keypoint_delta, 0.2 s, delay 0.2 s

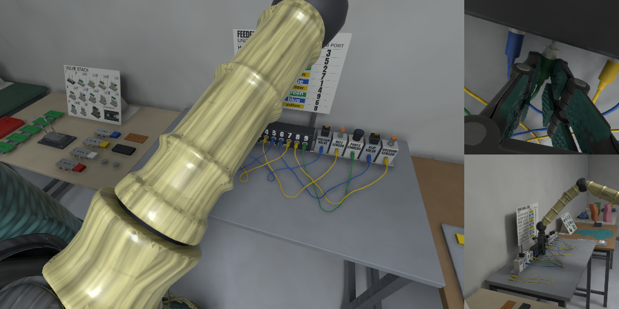R 33 655 756, 0 100 0, 94 0 -35, 14. Base. Camera 722, -5 70 71, 100 7 0

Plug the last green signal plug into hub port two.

R503500510507501498495501503 B500500500
